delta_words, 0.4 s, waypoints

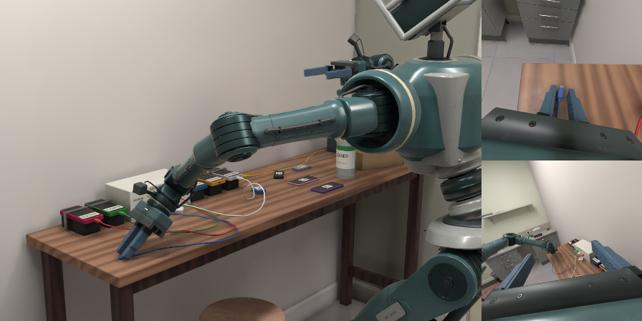R 219 228 1850, -91 7 -42, -42 5 91, 110. L -269 584 1422, -59 71 -39, -54 1 84, 22. Base. Camera 599, 0 25 97, 100 0 0

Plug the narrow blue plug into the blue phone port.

R right 0 L right 1 down 2 away 1 cw 1 close 22 B501500499
